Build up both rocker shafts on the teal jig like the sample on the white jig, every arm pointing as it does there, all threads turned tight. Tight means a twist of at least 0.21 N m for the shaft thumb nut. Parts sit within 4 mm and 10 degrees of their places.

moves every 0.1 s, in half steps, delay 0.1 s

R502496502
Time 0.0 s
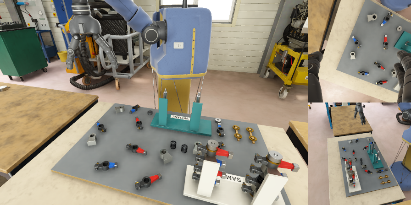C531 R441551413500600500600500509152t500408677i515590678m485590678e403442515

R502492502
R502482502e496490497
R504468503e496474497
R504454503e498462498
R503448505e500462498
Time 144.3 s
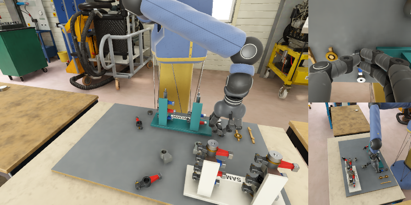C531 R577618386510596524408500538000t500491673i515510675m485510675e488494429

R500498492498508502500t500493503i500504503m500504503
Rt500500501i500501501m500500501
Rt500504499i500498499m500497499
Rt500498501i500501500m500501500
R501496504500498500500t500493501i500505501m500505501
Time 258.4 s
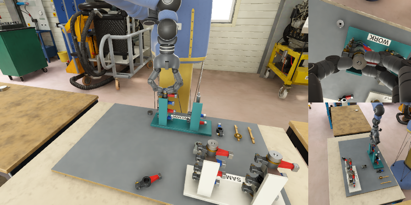C531 R516586418500600501599500490018t500476659i515517660m485515660e422465457

R502498502500574500500e506482503
R502498502500566500500e509476504
R502498502500554502500
R502498502500532502500
hold
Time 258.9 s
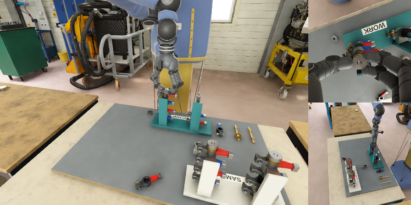C531 R516586418500600500577500436018t500476659i515517661m485515660e422463457

Rt500514492m500489494
hold
R504498503500504500500t500514493
R502498502500532500500
R502498502500562502500t500515492e496512497
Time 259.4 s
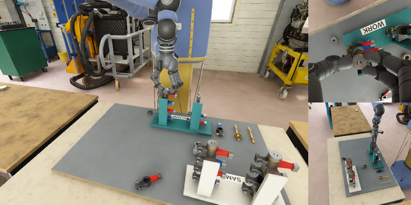C531 R516586418501600500573500431018t500476659i515517661m485515660e422464458

R502498502500574502500t500514493i500487494m500490495
R502498502500574500500t500515492i500486493m500489494e494514499
R502498502500566500500t500516492m500488494
R502498502502552500500
R502496500502530500500
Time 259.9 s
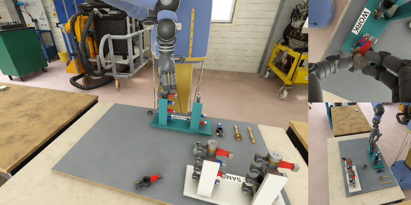C531 R516586418501600500516500401017t500476659i515517661m485515660e420467457

R502498500500510502500t500513494i500488494m500491495
R502498500500502502500
Rt500514492i500487493m500489494
Rt500512494i500490495m500491496
Rt500504499i500496499m500497499
R502496502t500499500i500501500m500501500
R502496502500498500500t500498500i500502500m500502500
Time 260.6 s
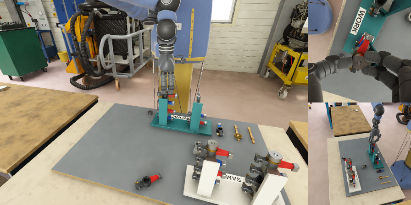C531 R516586418501600500507500400019t500475659i515517661m485515660e420468457

R502498502500496500500t500497500i500504500m500503500
R502498502500492502500t500496500i500504500m500504500
R502498502500482502500i500504500m500504500
R504496503500452500500t500499499i500504499m500506499e506490501
R504496503500424500500t500503499
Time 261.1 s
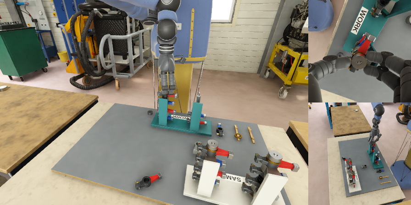C531 R516586418500600500515500401027t500471659i515522661m485520661e421468457

R506496503500408500500m500503500e506486501
R506498503500406500500t500503500
R504498501500404500500i500499500e506488501
R502498502500404500500i500499500
R504496503500404500500t500502500e506484503
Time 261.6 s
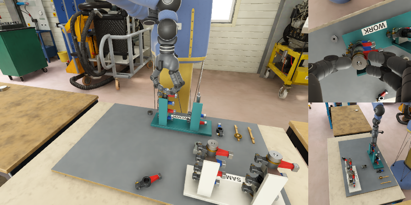C531 R516586418500600500584500445028t500473659i515524660m485524660e423463457

R504496503500404500500
R504496503500402502500e508484501
R504498503500404502500
R504498503500402500500t500501499e506484503
R503498505500402500500
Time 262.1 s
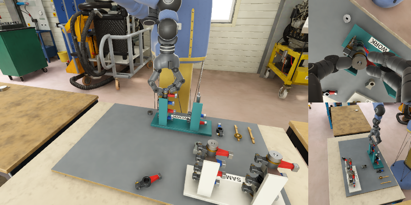C531 R516585418499600500594500534027t500474659i515524660m485524660e425458458

R503496505500406500500t500502499e505484505
R501496504500404500500
R503496505500402500500e503486505
R504496503498404500500
R501498504498404500500e509484504
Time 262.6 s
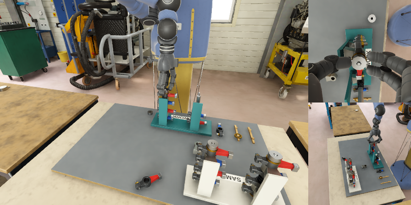C531 R516585418500600500528500596027t500474659i515524660m485524660e427453459

R501498504500406502500
R501496504500418502500e490514498
R501498504500428500500t500503499
R499498504500454500500
Re494510499
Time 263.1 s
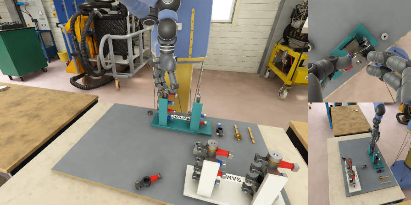C531 R516586418500600500448500586027t500474659i515524660m485524660e428451460

R501498504t500503498
R501498504500500500500
hold
Rt500502499i500498500m500497500
Rt500501500i500495500m500495500
Rm500495500
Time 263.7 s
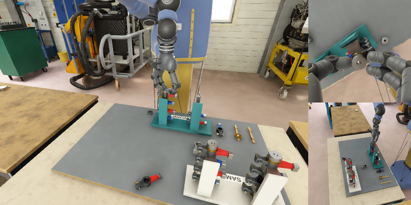C531 R516585418500600500442500581027t500474659i515523660m485524660e427452460

R501498504500504500500t500501500i500495500m500495500
R502498502500506500500t500501500i500495500m500495500
R502498502500508500500i500495501m500495500
R501498504500514500500i500499500m500498500
R504498503500542500500t500506497i500497498m500497498
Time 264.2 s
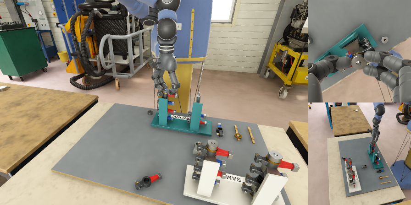C531 R516585418500600500446500584021t500473659i515516661m485517661e427453460

R504500503500574500500t500513494i500494496m500493496e493518495
R502500502500590502500t500517491i500489493m500489493
R502498502500592502500i500490494
R502498502500594500500t500517492i500488494m500489495e489522496
R502496502498594500500
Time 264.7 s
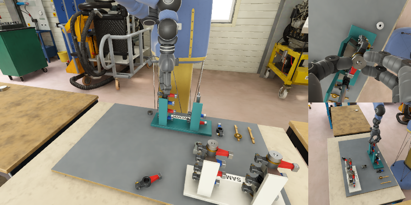C531 R516586418500600500507500600018t500475658i515516659m485515659e426456459

R502496502498594500500e493520497
R502498502500596500500i500487494
R504498503500594500500e491522496
R502498502500592500500
R502498502500584502500
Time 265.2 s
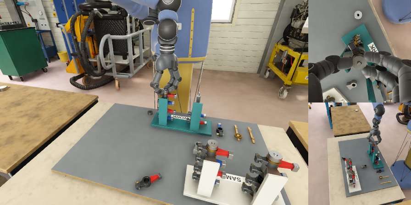C531 R516586418500600501583500556017t500476659i515517660m485515660e424461458

R502498502498572502500e496514497
R504498501498544500500
R502498498500520500500m500486493
hold
hold
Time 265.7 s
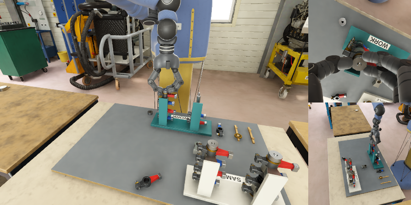C531 R516586418500600500600500508017t500477658i515514660m485518660e422464458

R502498498500500502500t500509496i500494497m500491496
Rt500502499i500499499m500498499
R502498498500500500500t500499500i500501500m500501500
R502498498500498500500t500498500i500503500m500502500
R502498498500492500500t500497500i500504500m500503500
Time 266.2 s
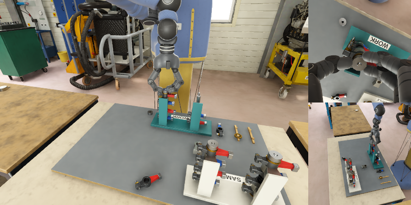C531 R516586418500600500600500508019t500475659i515515660m485519660e422464457

R504498499500486500500t500496500i500504500m500504500
R504496501500472502500t500496500i500503500
R502496502500460502500t500498500i500502500
R502496502500472500500t500501500i500502500e500494502
Rt500502500i500500499
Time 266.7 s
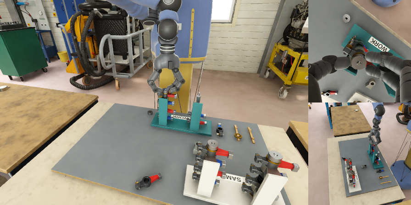C531 R516586418499600500596501529028t500471659i515520660m485523660e423463457

R504498503500498500500t500502500i500501500m500501500
R504498503t500502500i500503500
Rt500502500
Ri500496501m500495500
Ri500496501
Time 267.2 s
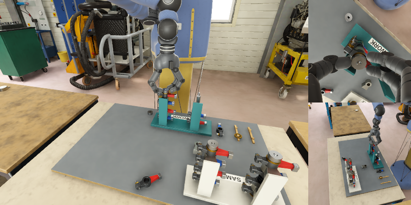C531 R516586418500600500594500533028t500473659i515522660m485524661e423462457

Ri500495501m500494500
R502498502500502500500i500495500m500494500
R502498502500504500500i500494500m500494500
R502498502500508500500i500499499m500494499
R502498502500514500500t500507497i500496497m500496497
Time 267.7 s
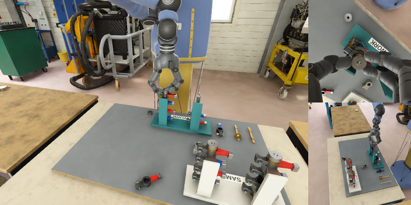C531 R516586418500600500595500532021t500473659i515517661m485517661e423462457

R502498500500528500500t500513494i500492495m500493495
R500498500500540500500t500515493i500489494m500491494
R502496502500538500500t500511495i500492496m500492496
R502496500500532502500t500511495i500490495m500490495e500504498
R502496500500518502500t500512494i500490495m500488494
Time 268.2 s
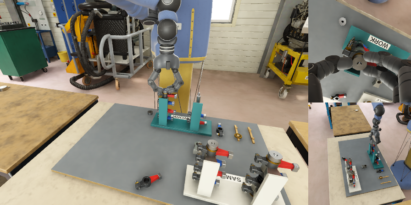C531 R516586418500600501600500505018t500476658i515516660m485517660e422465457

Rt500514493i500489494m500487493
R502496500500502500500i500490495
hold
Rt500511495i500492496m500490495
Rt500504499i500497499m500496499
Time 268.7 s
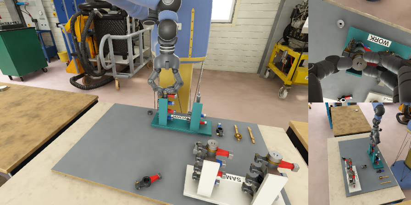C531 R516586418500600501600500498018t500476658i515515660m485517660e423464457

Rt500499500i500501500m500501500
Rt500498500i500502500m500502500
Rt500497500i500503500m500503500
Rt500496500i500504500m500504500
Rt500494500i500511500m500508500
Rt500497500i500511500
Rt500501500i500507500
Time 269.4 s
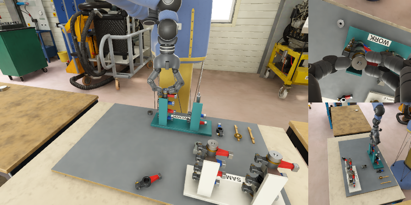C531 R516586418500600501600500497028t500471659i515521660m485522661e423464457

Ri500502500
Ri500499500
hold
R502494500
R502480500
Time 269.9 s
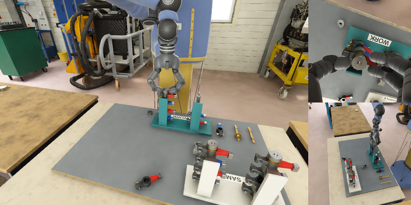C531 R516586418500600501600500497033t500472659i515527660m485527660e423464457

R504466503
R504454503e495476513
R502448502e503456519
R502452502e510444520
R504464503e505462515
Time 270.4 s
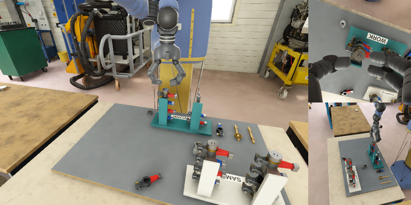C531 R516575418500600500600500497033t500472659i515527660m485527660e423457460

R502480502e501488506
Re496502501
hold
hold
hold
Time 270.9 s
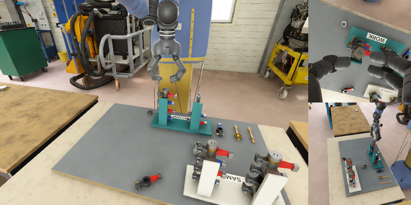C531 R516572418500600501600500497033t500472659i515527660m485527660e424452462

Rt500493508i500507507m500507507
Rt500476517i500527517m500527517
Rt500455520i500549519m500549519
Rt500450512i500554511m500554511
Rt500462503
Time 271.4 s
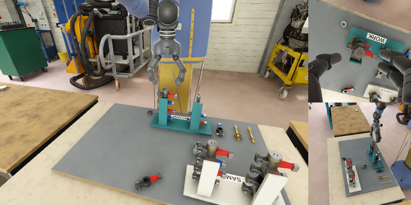C531 R516572418500600501600500497099t500440678i515562680m485562680e424452462

Rt500479497m500518497
Rt500490497i500506498m500506498
Rt500495498
R506496501t500503499i500497499m500497499
R521490496500492500500t500512500i500488500m500488500
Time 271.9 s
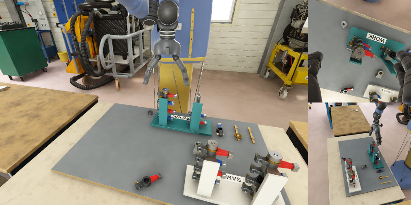C531 R516572418500600501600500497152t500409677i515590678m485590678e424452462

R541484489500480500500t500512500i500488500m500488500
R568484482498466500500t500510500i500489500m500489500e556486472
R592490475498454500500t500507500i500489500m500489500e578484464
R608496469500446500500t500506500i500489500m500489500e596488457
R612502468500442500500t500505500i500489500m500489500e602496456
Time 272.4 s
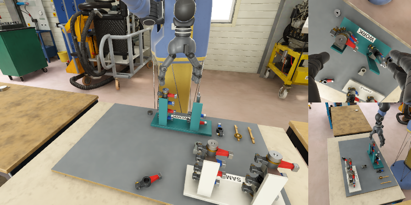C531 R533569413500600500596500527125t500425677i515572678m485572678e437448456

R612508468500442498500t500506500i500489500m500489500e604500458
R612516468500440498500t500507500i500490500m500489500e605506461
R612528468498442498500t500508500i500496500m500496500e607514461
R607540471498446498500t500508500i500496500m500496500e604522465
R599556474498450498500t500509500
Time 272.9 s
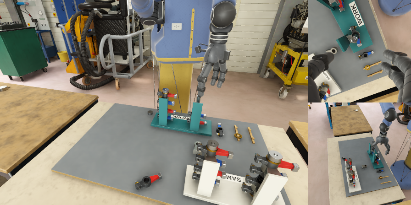C531 R564575404500600502567499574102t500434677i515559678m485559678e468447446

R586572476498456500500t500502500i500494500m500494500
R567590480498464500500i500499500m500499500
R547602489496476497500t500499500i500499500m500499500e555566470
R523604496496488497500t500510500i500493500m500493500e531568473
R506598501t500504500i500501500m500501500e517568477
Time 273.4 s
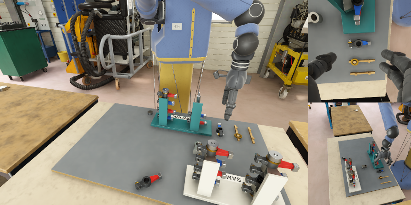C531 R583599398500600502538498593095t500438677i515556678m485556678e493460437

R500576502
R502550502
R502522502
R499506504
hold
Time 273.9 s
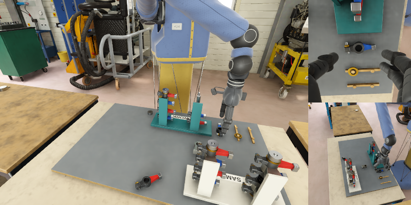C531 R583614398500600501538499593091t500443677i515556678m485556678e496472433

R502498502
R502502502
R498522502
R495542503500502500500
R497546504
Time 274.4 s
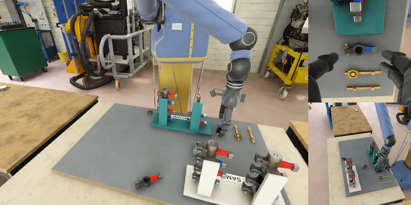C531 R582618398500600501538499593091t500443677i515556678m485556678e495474433

R500536502
R502518502
hold
hold
hold
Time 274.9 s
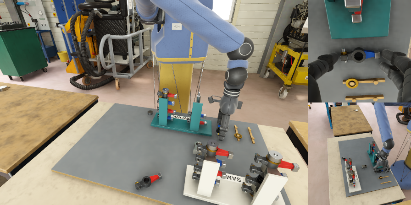C531 R582625398500600501539499592091t500443677i515556678m485556678e496480431

Rt500502500i500496500m500496500
Rt500510500i500488500m500488500
hold
Rt500511500i500489500m500489500
Rt500501499i500498499m500501499
Rt500506499i500494499m500499499
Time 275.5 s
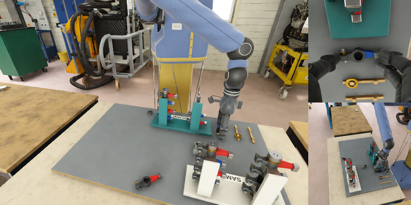C531 R582625398500600501539499592077t500449677i515550678m485545678e496480431

Rt500512498i500489499m500495499
Rt500514498i500488499m500492499
Rt500516498i500484498m500490499
Rt500516498i500482498m500492499
Ri500481498
